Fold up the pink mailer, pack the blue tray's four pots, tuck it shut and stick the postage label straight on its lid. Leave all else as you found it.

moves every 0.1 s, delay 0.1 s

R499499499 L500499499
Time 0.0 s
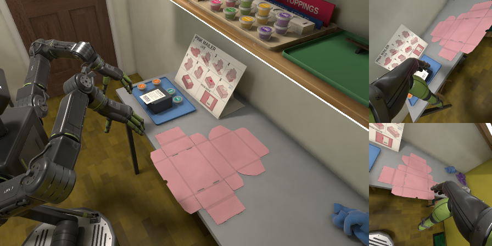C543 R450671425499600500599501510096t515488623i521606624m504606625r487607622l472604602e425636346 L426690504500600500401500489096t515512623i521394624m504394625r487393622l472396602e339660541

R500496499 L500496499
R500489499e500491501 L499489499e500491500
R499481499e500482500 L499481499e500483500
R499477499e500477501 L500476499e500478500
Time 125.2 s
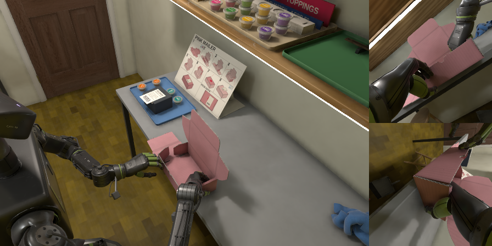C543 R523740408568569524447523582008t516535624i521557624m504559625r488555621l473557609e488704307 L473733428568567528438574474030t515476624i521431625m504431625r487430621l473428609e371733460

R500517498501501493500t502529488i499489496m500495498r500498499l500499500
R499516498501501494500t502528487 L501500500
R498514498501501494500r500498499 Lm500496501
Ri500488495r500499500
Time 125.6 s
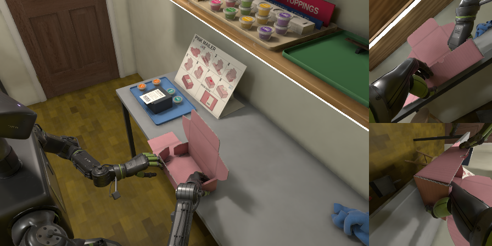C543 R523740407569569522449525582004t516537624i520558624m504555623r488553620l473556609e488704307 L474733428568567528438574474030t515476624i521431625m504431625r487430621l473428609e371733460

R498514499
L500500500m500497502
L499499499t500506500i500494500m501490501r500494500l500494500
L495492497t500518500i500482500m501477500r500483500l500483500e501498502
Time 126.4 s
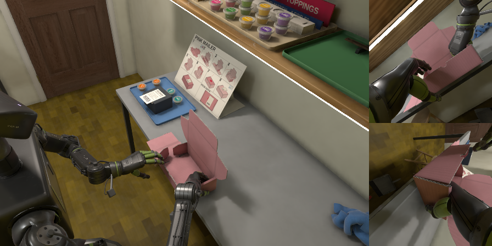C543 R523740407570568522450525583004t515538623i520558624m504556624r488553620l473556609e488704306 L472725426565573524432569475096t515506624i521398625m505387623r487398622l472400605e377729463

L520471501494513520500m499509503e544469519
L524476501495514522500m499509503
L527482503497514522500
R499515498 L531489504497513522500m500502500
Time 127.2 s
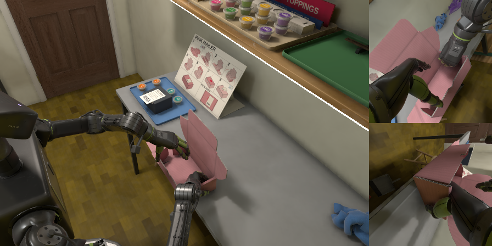C543 R523740407570568522449525583004t515538623i520558624m504556624r488553620l473556609e488705306 L492712428515599501401515502096t515512623i521399626m504394625r487394622l473397603e408704470

L506500501
L499501501500500500500
hold
hold
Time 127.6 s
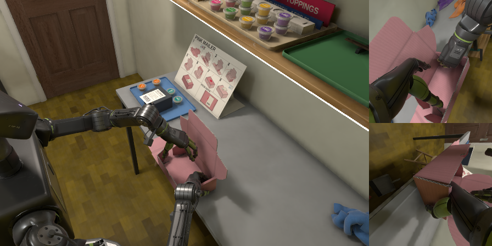C543 R523740408570568522449525583004t515538623i520558624m504556624r488553620l473556609e488705306 L497712429504600499400504509096t515512623i521399626m504394625r487394622l473397603e414700467

hold
hold
L499500500
hold
hold
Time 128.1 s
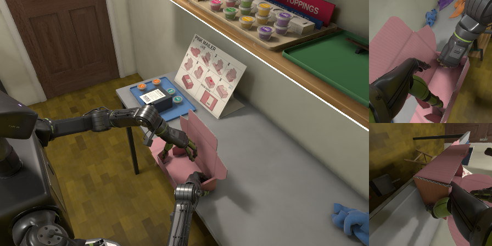C543 R523740408570568522449525583004t515538623i520558624m504556624r488553620l473556609e488705306 L497712429505600499400505509096t515512623i521399626m504394625r487394622l473397603e414700468

hold
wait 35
L510499488500497500500
L519499475500494500500
L522501470500493500500
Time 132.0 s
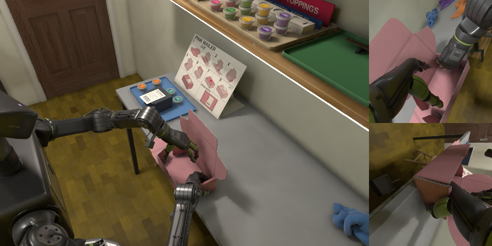C543 R523740408570568523449525583004t515538623i520558624m504556624r488553620l473556609e488705306 L501712424504600499400504504096t515512623i521399626m504394625r487394622l473397603e419699463

L520504473501494500500
L515508478501496500500
L510512485
L508515489
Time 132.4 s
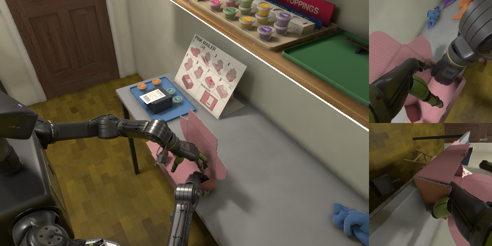C543 R523740408570568522449525583004t515538623i520558624m504556624r488553620l473556609e488705306 L507715415504600501400504498096t515512623i521399626m504394625r487394622l473397603e425698456

L506515490
L503510494
hold
hold
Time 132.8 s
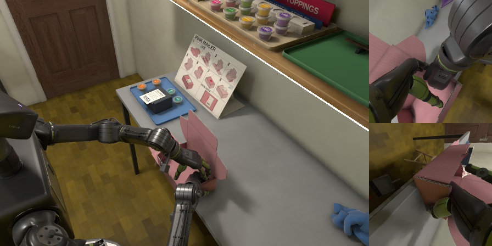C543 R523740408570568522449525583004t515538623i520558624m504556624r488553620l473556609e488705306 L509720411504600500400504498096t515512623i521399626m504394625r487394622l473397603e426701452

hold
hold
L500499501
hold
L500499502
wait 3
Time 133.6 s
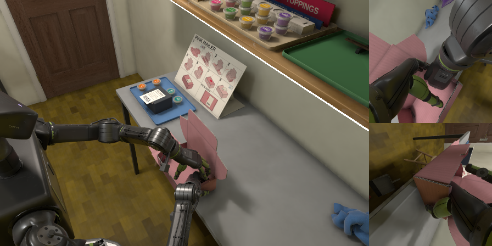C543 R523740408570568523449525583004t515538623i520558624m504556624r488553620l473556609e488705306 L509720412504600500400504498096t515512623i521399626m504394625r487394622l473397603e426701452

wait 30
Rt503524490i500489496 L501499499
R499514499t502519492i501491497m500499499r500501500l500501500 L503498499
Rt502516494i501493498 L503498499
R498514499t501514495i500494498m501500500 L503499499
R498514499500500495500t500513496i500495499 L501502499
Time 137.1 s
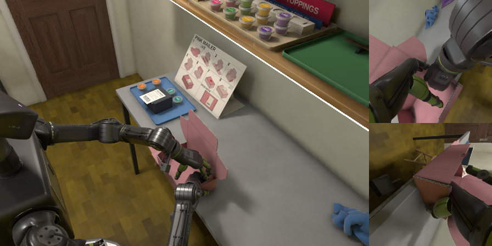C543 R523740408570568523449525583004t516538623i521558624m504557623r488554620l473557609e488705306 L510719411504600500400504498096t515512623i521399626m504394625r487394622l473397603e427700451

R498514499500499495500t500512496 L500505500
R498514500t501511496i500496499m499501500 L500506501
Rr500501501 L500506501
R498514500t500510497i500497499 L500506501
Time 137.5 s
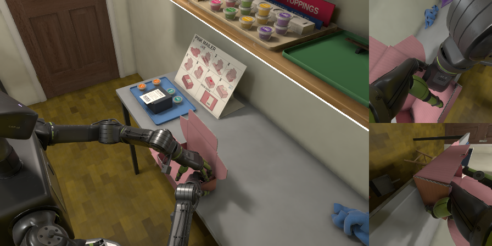C543 R523740408570568523448525582005t516537624i520558624m505557624r488554620l473557609e488704306 L511721411504600500400504498096t515512623i521399626m504394625r487394622l473397603e426701451

L499506501
L499505501i501495498
R498513500501500495500 Li501495498
Li501495498
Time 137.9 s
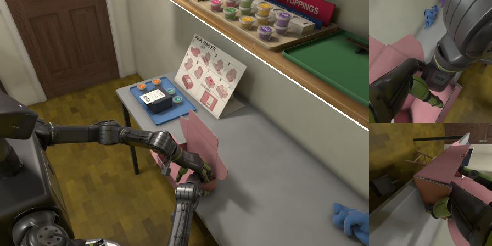C543 R523740408569568523448525582006t516536624i520558624m504558624r488555621l473557609e488704307 L511723410505600500400505498096t515512623i521397625m504394625r487394622l473397603e426702451

Rt500510497i500497499 Li501495498
Li501494498
hold
hold
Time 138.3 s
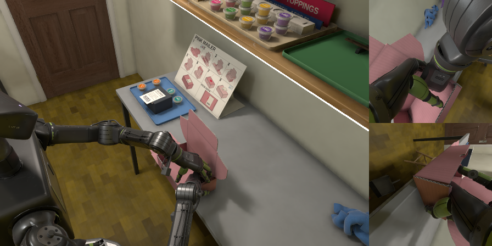C543 R522740408569568524448524582006t516536624i520558624m504558624r488555621l473557609e488704306 L511723410505600500400505498096t516513623i522392623m504394625r487394622l473397603e426702451

L499500502500500503500t499499500
L499497503499500505500i499500500
L500496503499500505500i499501500
L500497502500500505500i498503501
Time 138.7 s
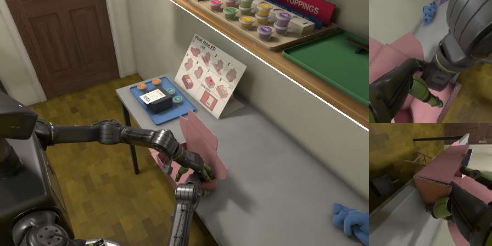C543 R522740408569568524448524582006t516536624i520558624m504558624r488555621l473557609e488704306 L510722411500600500400500498096t515512623i522390623m504394625r487394622l473397603e427701451

L499499502
L499502502500500502500i499504501
L499505502t501500500i499504502
L500507502i499505502
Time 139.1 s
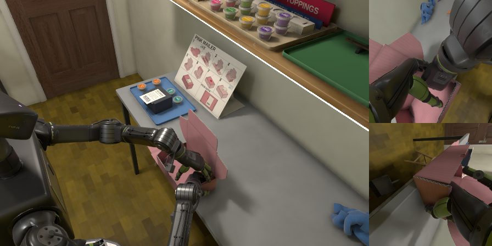C543 R522740408569568524448524582006t516536624i520558624m504558624r488555621l473557609e488704306 L510722411496600500400496499096t514512623i521390622m504394625r487394622l473397603e428699450

L499508502i499506502e498501502
L499509502i499507503
Li499508503
L498508502i499509503
